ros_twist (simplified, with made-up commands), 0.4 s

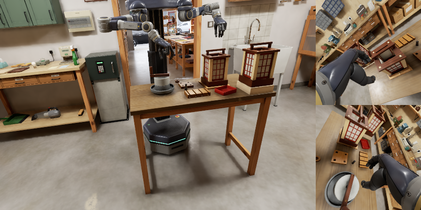R 404 -144 1062, 0 0 -100, 64 77 0, 50, tips 15 14 124, 24 79 125, 6 80 126, -10 40 66, -21 40 59. L 387 318 1163, 6 -1 -100, -97 23 -6, 51, tips 14 -14 124, 23 -79 125, 7 -80 125, -10 -40 63, -21 -39 58. Base. Camera 1555 -679 1303, -84 32 -43, 39 92 -8

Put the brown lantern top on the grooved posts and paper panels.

right_twist: {linear: {x: 0.002, y: 0.000, z: -0.001}, angular: {x: 0.00, y: 0.00, z: 0.00}}
right_gripper: {position: 0.050}
right_thumb: {thumb_x: 0.000, thumb_y: 0.000, thumb_z: 0.000}
right_index: {index_x: 0.000, index_y: 0.000, index_z: 0.000}
right_middle: {middle_x: 0.000, middle_y: 0.000, middle_z: 0.000}
right_ring: {ring_x: 0.000, ring_y: 0.000, ring_z: 0.000}
right_little: {little_x: 0.000, little_y: 0.000, little_z: 0.000}
left_twist: {linear: {x: -0.014, y: 0.015, z: -0.033}, angular: {x: 0.00, y: 0.00, z: 0.00}}
left_gripper: {position: 0.051}
left_thumb: {thumb_x: 0.000, thumb_y: 0.000, thumb_z: 0.000}
left_index: {index_x: 0.000, index_y: 0.000, index_z: 0.000}
left_middle: {middle_x: 0.000, middle_y: 0.000, middle_z: 0.000}
left_ring: {ring_x: 0.000, ring_y: 0.000, ring_z: 0.006}
left_little: {little_x: -0.001, little_y: 0.000, little_z: 0.005}
cmd_vel: {linear: {x: 0.000, y: 0.000}, angular: {z: 0.000}}
